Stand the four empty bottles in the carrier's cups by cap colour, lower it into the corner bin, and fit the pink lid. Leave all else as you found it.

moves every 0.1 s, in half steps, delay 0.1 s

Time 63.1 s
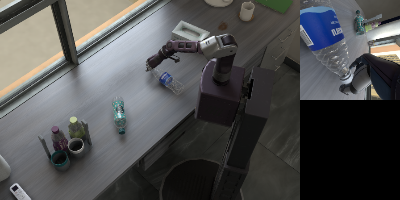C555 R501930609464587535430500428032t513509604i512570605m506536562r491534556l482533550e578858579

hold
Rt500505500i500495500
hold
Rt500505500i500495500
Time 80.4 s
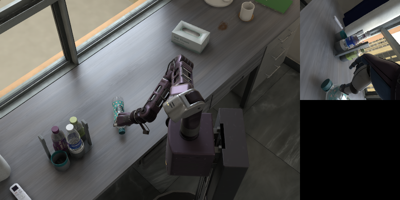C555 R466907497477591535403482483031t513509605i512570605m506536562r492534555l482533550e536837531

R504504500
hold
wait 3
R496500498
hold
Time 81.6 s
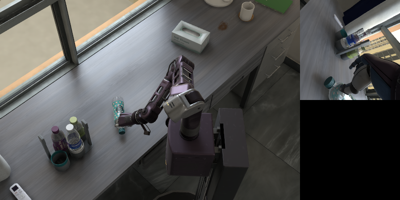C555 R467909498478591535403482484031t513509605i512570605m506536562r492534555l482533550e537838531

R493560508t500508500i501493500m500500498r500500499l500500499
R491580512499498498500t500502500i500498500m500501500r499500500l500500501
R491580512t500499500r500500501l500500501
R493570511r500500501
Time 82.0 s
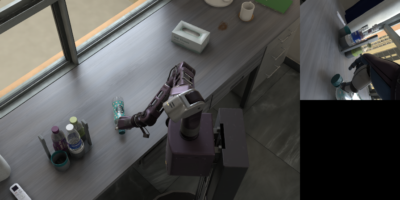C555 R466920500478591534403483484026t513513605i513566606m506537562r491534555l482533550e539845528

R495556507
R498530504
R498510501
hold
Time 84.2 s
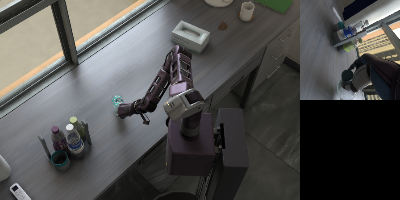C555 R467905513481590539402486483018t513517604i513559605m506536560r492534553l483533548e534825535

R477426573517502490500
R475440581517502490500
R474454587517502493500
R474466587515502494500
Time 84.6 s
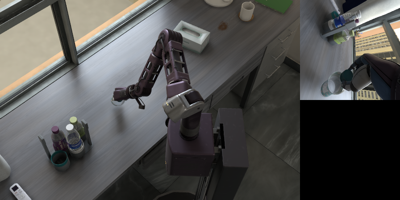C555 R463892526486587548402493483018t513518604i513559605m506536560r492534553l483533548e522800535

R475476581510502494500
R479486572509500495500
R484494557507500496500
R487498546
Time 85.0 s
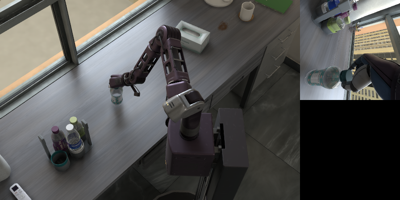C555 R458887543490583554401499484018t513518604i513559605m506536560r492534553l483533548e520793534

R493500532503500498500
hold
hold
R499498498501500502500t502503500r500501499l500500499
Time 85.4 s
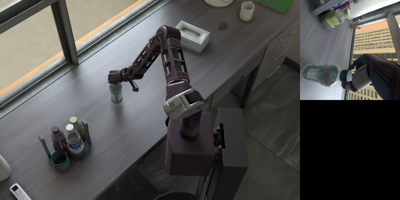C555 R457887551491582556401501483018t513518604i513559605m506536560r492534553l483533548e520793534

hold
hold
R501500497
R501494497t500505499i500496499
R500468496t500510498i500491498m500500498r500500499l500501499
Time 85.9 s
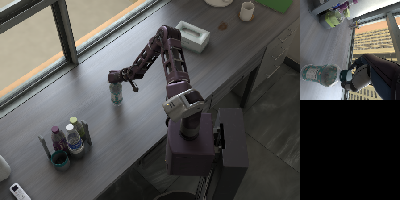C555 R456887551490582557401500483018t514518605i513559605m506536560r492535552l482533547e520794534

R498438497t501511498i501490498m500500497r500500498l500500498e491434480
R496408493t500511498r500500498l500500498
R494394485500496500500i501490498m500500497r500500498l500501498
R483396466502490499500r500500498
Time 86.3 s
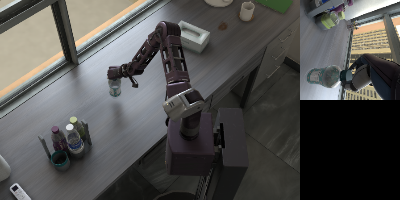C555 R456876550490582557401500483016t514519604i513559605m506536557r492534551l482533546e519782530

R471408450503484501500i501489498m500500498r500500498l500501498
R461422432503480501500
R453432421501476502500m500501498r500501498l500501499e484446461
R450436416501474502500e481452458
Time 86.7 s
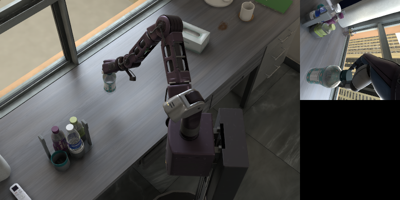C555 R452859543485581557403500476016t514519604i512559605m506536555r492534549l482534544e519766522

R450438416501472502500e484458461
R452436417504472502500
R452436417504472502500
R452436417501474502500
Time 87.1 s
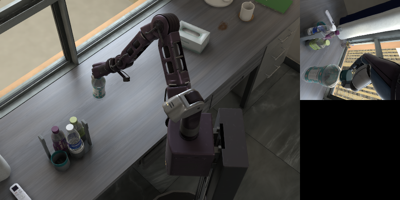C555 R442846527475580554409499459017t514519604i512559606m506537553r492535547l482535543e515757513

R451438418501474502500
R451440418502472503500
R451442415502472503500e493486479
R450448413502472503500e488496491
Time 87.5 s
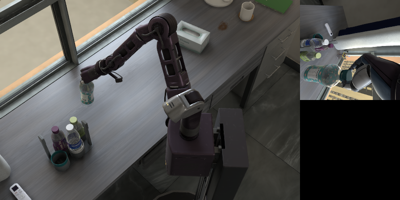C555 R430832508463579549420499440017t514519604i512559606m506537553r492535547l482535543e512750504

R448456410501470502500e480506498
R445466407501468502500t499510498i502489497r499501500e468512500
R444476406502468503500e456518500
R441488405502468503500e447524500
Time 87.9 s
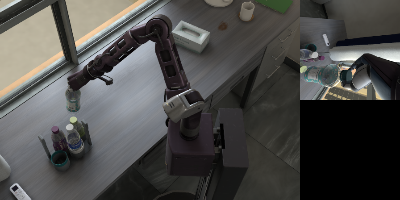C555 R419823490453578542433499425017t513519604i512558605m506537553r492536547l482535543e508750501

R443496404502468503500e439532503
R443498404502468503500e436540505
R445504407504470502500e433558515
R454532423502474503500e430568515
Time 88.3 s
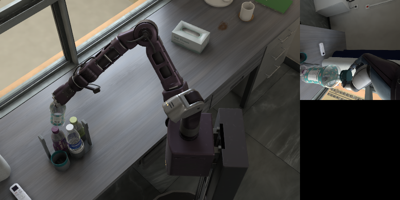C555 R407821470443576532451500413017t513519604i513558605m506537553r491536547l482535543e496755500

R464566442501480502500e433576515
R479594468501488502500e443592530
R493608488e454610545
R501612502e467616547
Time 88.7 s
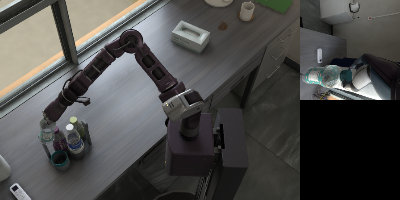C555 R399832457439575524465501406017t512519604i513558605m506537553r491536547l482535543e482769503

R502612503e474608536
R503606501e474578510
R501594497e472532484
R502572496e471508470
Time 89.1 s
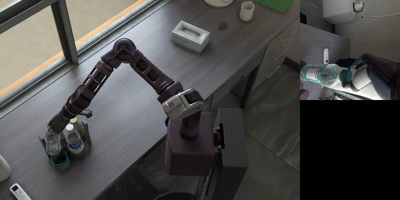C555 R399855458438575524464501407017t512519604i513558605m506537553r491536547l482535543e476789509

R504552495e476500470
R503526498e488498484
Re496498493
hold
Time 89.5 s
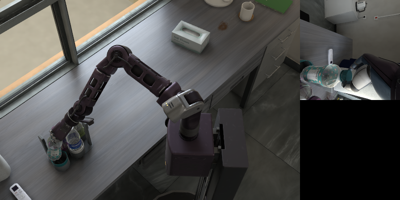C555 R399866457438575524465501406017t512519604i513558605m506537553r491536547l482535543e471790504

R503498498
hold
R505500497
R509500495
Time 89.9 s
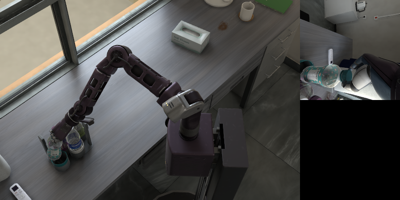C555 R399866458438575524465501406017t512519604i513558605m506537553r491536547l482535543e471790504

R510500494
R512500493
R512500493
R512500493
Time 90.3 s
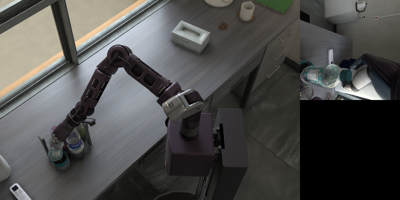C555 R401867457438575524465501406017t512519604i513558605m506537553r491536547l482535543e472790504

R512500493
R513502495
R509504495e500500500
R505508497e498496497
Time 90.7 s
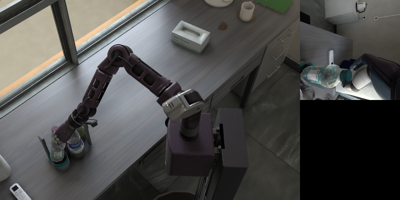C555 R403867456438575524465501406017t512519604i513558605m506537553r491536547l482535543e472790505

R505508497e497496495
R507508496e498496497
R509504495t501511498i501490498e499500498
R510502494
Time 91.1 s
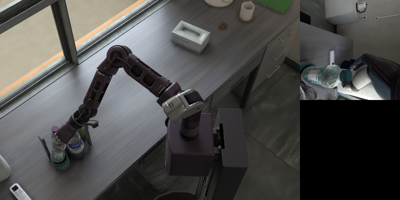C555 R403869456438575524465501406017t512519604i513558605m506537553r491536547l482535543e471790504

R512500493
R512500493
R510504494
R507508496e498498497
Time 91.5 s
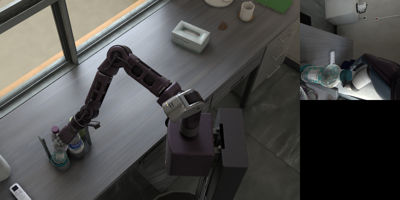C555 R405869455438575524465501406017t513519604i512559605m506537553r491536547l482535543e471790504

R505510497e495496491
R505508497e495494491
R505508497e493500492
R503510498e493500492
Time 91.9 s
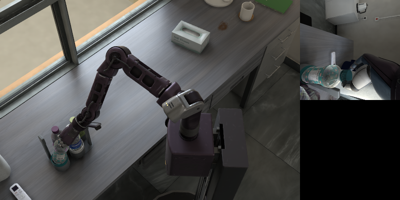C555 R406871455438575524465501406017t513519604i512559605m506537553r491536547l482535543e470790503

R503508498e495498491
R502504496e497500495
hold
hold
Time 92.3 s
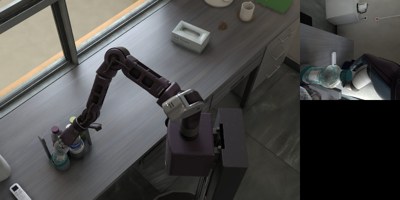C555 R406873455438575524465501406017t513519604i512559605m506537553r491536547l482535543e469789501

hold
hold
hold
R503498498
R506498499
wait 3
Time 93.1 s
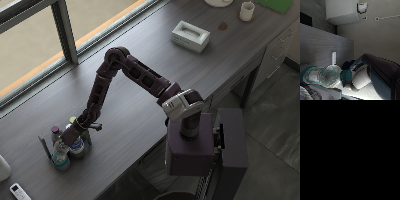C555 R407873455438575524465501406017t513519604i512559605m506537553r491536547l482535543e469789501

R484502504496500493500
R476502507496500489500
R482500505
hold
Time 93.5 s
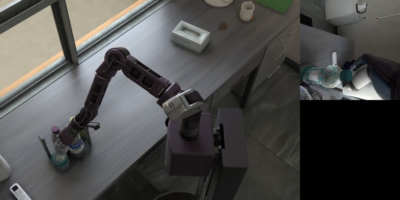C555 R404874456441578523465500406017t513519604i512559605m506537553r491536547l482535543e469790501

hold
hold
hold
hold
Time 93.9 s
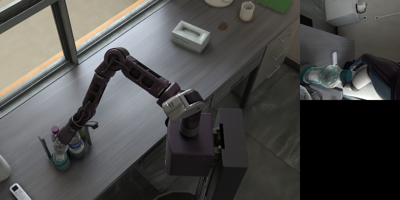C555 R403873456442578522465501406017t513519604i512559605m506537553r491536547l482535543e469790501

R502498499
Re503498498
hold
R502498496e506502499
Re510504501
Re512508500
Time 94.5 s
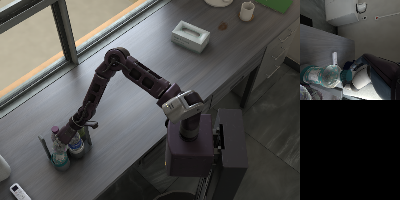C555 R403873456442578522465501406017t513519604i512559605m506537553r491536547l482535543e470790500

R502496499e514508501
Re514510501
Re517512502
Re516514500
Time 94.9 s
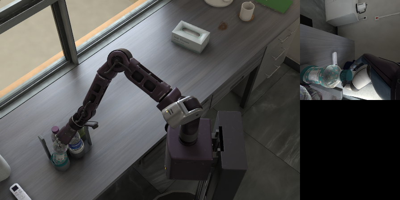C555 R404873456442578522465501406017t513519604i512559605m506537553r491536547l482535543e472792500

Re519514501
Re518516499
Re518516499
Re516516500
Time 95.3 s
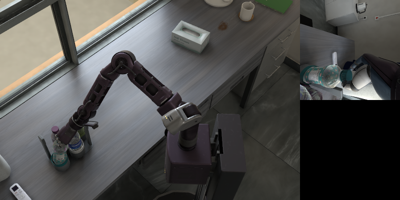C555 R404873456442578522465501406017t513519604i512559605m506537553r491536547l482535543e476795500

Re516516500
Re514516501
R501500497e512514500
Re509512499
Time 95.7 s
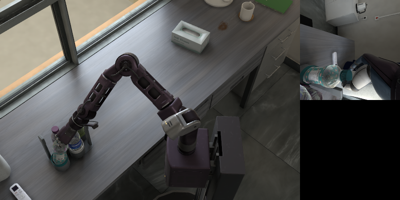C555 R404873456442578522465501406017t513519604i512559605m506537553r491536547l482535543e479798500

hold
Re505506501
hold
hold
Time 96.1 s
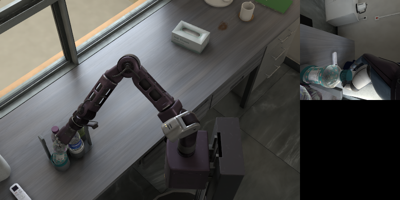C555 R403873456442578522465501406017t513519604i512559605m506537553r491536547l482535543e480799500

hold
hold
R497502502499500494500e497506502
R489502504498500492500e492512502
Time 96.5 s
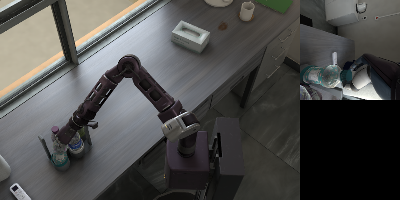C555 R403873456442578522465501406017t513519604i512559605m506537553r491536547l482535543e480800500

R482502505497500490500e491518505
R474506503496500489500
R464508509492500482500
R464520514490500478500
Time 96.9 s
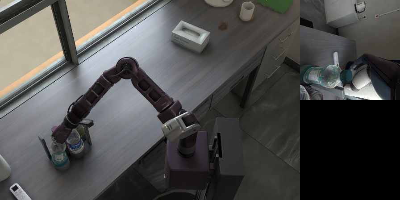C555 R400874457447582521464501407017t513519604i512559605m506537553r491536547l482535543e478804502

R473538513493498483500
R482548505497498490500
R491546501499500494500e482524489
R495532499498500497500e487504485
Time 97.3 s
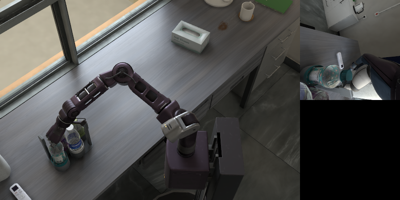C555 R394882460459590516465501406017t513519604i512559605m506537553r491536547l482535543e473820506

R499514498
R502504499
hold
hold
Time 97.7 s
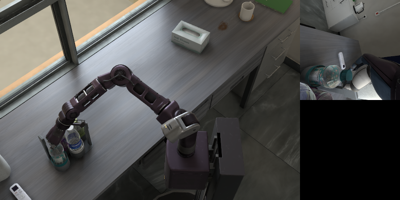C555 R393886460460590515465500406017t513519604i512559605m506537553r491536547l482535543e471820504

Rt500508498i502490498
Rt500504499i501496499
Rt500499500i500501500
Rt500498500i499503500
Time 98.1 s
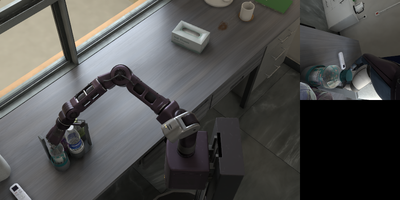C555 R393886460459590516465500406017t513518604i513559605m506537553r491536547l482535543e472820504

Rt500496500i499505500
Rt500491500i500510500m500499503r500498502l500498502
Rt500493500i500507500m500499506r500499503l500499502
Rt500496500i501504500m500499506r500499506l501498504
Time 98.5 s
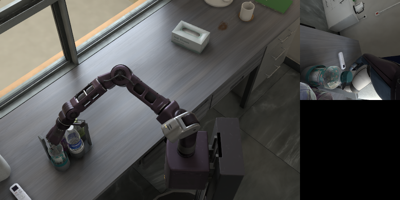C555 R393886460459590516465500406027t513512605i512567606m506537555r491535548l481534544e472820504

Rm499500505r500499504l501500503
Rm499500504r500500503l500500502
Rr500500502l500500501
R501488497l500500501
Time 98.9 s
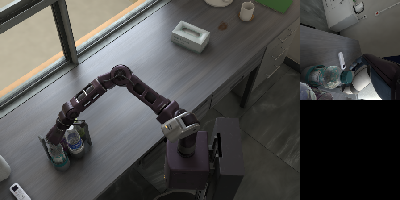C555 R393886460459590516465500406030t512510604i513569606m505536561r491534553l482534547e472820504

R501478497l500500501
R503480498r500500501l500500501
R503488498
Rl501500501
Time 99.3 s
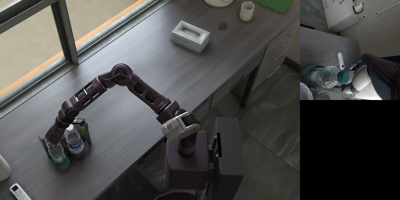C555 R393883460459590516465500406030t512510604i513569606m505536562r491534555l481533549e472819504

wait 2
Rl500499501
R502488499e500490500
R502474499e500476500
R502458496e500462500
